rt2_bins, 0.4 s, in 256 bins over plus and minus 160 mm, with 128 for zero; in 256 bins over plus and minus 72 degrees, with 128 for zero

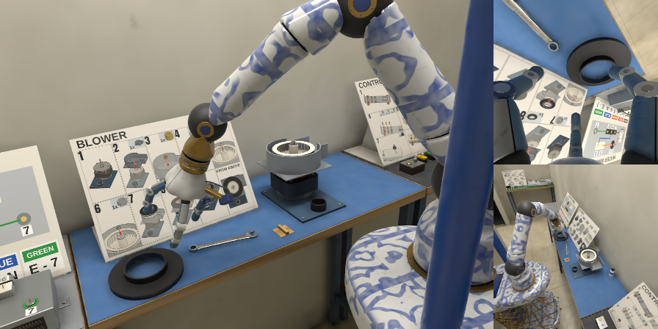R 369 467 925, 24 35 -91, -43 87 23, 106, tips 0 -60 146, 53 31 147, -53 31 146. Base. Camera -359 518 1351, 88 -28 -39, -33 -94 -7

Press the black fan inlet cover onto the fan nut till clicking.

0 118 176 121 100 151 82 61 128 128 128 128 128 128 128 128 128 128 128 128
